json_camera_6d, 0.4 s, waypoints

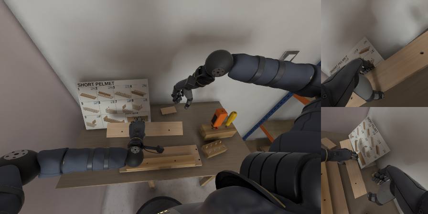R 92 -14 511, 4 77 64, -68 -45 58, 35, tips 15 22 124, 21 72 125, 4 73 125, -13 74 122, -28 76 109. L -103 124 648, -9 21 97, 2 98 -21, 70, tips 15 -5 125, 21 -90 125, 4 -90 125, -13 -90 122, -27 -86 109. Base. Camera 1503, 0 -69 -72
{"right": {"position": [0.092, -0.014, 0.511], "rotation": [-0.735, 0.456, -0.502, -0.677, -0.449, 0.584], "gripper": 0.035, "thumb": [0.015, 0.022, 0.124], "index": [0.021, 0.072, 0.125], "middle": [0.004, 0.073, 0.125], "ring": [-0.013, 0.074, 0.122], "little": [-0.028, 0.076, 0.109]}, "left": {"position": [-0.103, 0.124, 0.648], "rotation": [0.996, -0.005, 0.089, 0.023, 0.978, -0.207], "gripper": 0.070, "thumb": [0.015, -0.005, 0.125], "index": [0.021, -0.090, 0.125], "middle": [0.004, -0.090, 0.125], "ring": [-0.013, -0.090, 0.122], "little": [-0.027, -0.086, 0.109]}, "base": [0.000, 0.000, 0.000]}

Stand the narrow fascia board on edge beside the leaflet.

{"right": {"position": [0.000, 0.000, 0.548], "rotation": [-0.881, 0.290, -0.374, -0.470, -0.442, 0.764], "gripper": 0.038, "thumb": [0.015, 0.020, 0.125], "index": [0.021, 0.073, 0.125], "middle": [0.004, 0.073, 0.125], "ring": [-0.013, 0.074, 0.122], "little": [-0.028, 0.076, 0.109]}, "left": {"position": [-0.121, 0.114, 0.627], "rotation": [0.990, -0.035, 0.137, 0.021, 0.994, 0.104], "gripper": 0.056, "thumb": [0.017, -0.058, 0.110], "index": [0.020, -0.059, 0.121], "middle": [0.005, -0.074, 0.123], "ring": [-0.013, -0.082, 0.122], "little": [-0.027, -0.086, 0.109]}, "base": [0.000, 0.000, 0.000]}
